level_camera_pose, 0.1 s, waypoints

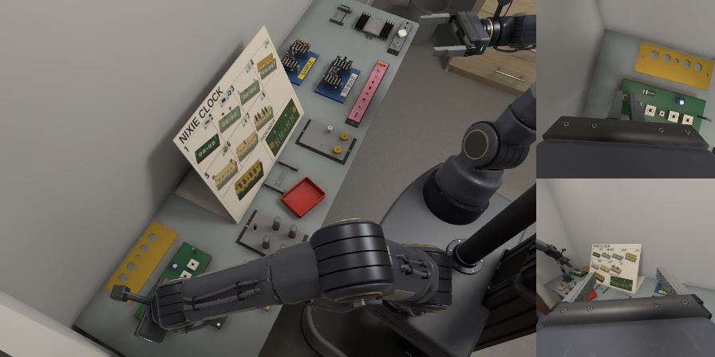R 432 648 813, -100 7 -6, -6 5 100, 110. L -203 889 197, -41 90 12, 29 0 96, 11. Camera 1759, 5 86 52, 100 -5 0
R608662453400507494494505600110 L449722299459590512529500596011

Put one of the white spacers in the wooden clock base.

R608662453400507494495505600110 L449724299459590512528500596000
